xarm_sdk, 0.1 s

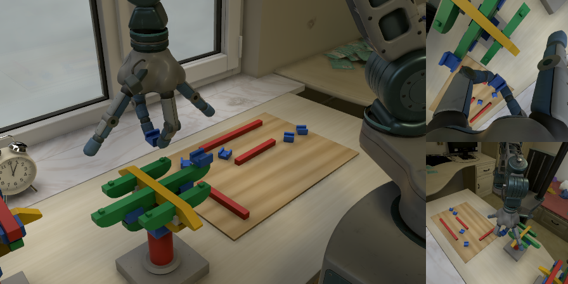R 494 213 216, 1 1 -100, 100 -9 1, 25, tips 0 -22 157, 120 0 142, 0 22 157, -120 0 142. Base. Camera -33 565 568, 63 -59 -51, -68 -73 1
arm.set_servo_cartesian([493.8, 213.1, 216.3, 179.6, -0.4, 84.9])
arm.set_gripper_position(134)
arm.move_thumb(0.0, -22.4, 156.7)
arm.move_index(120.2, 0.0, 141.7)
arm.move_middle(0.0, 21.9, 157.2)
arm.move_ring(-120.2, 0.0, 141.7)
base.move(0.0, 0.0, 0.0)

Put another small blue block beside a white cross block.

arm.set_servo_cartesian([456.4, 243.8, 238.2, 180.2, 0.0, 86.9])
arm.set_gripper_position(54)
arm.move_thumb(0.0, -20.7, 156.0)
arm.move_index(120.8, 0.0, 141.4)
arm.move_middle(0.0, 19.7, 155.8)
arm.move_ring(-120.8, 0.0, 141.4)
